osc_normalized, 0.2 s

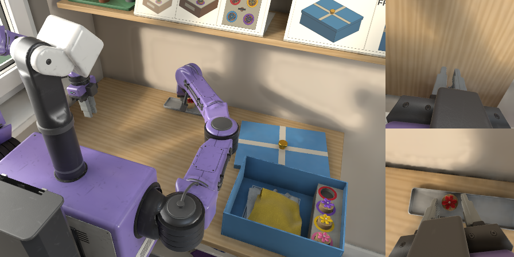R 733 -4 41, 50 16 -85, 31 -95 0, 48. L 439 257 112, 1 -9 -100, -100 0 -1, 16. Base. Camera -329 -423 841, 72 28 -64, 37 -93 1

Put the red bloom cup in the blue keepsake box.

[0.003, 0.000, -0.007, 0.000, 0.000, 0.000, -0.03, 0.000, 0.000, 0.000, 0.000, 0.000, 0.000, 0.66, 0.000, 0.000, 0.000]
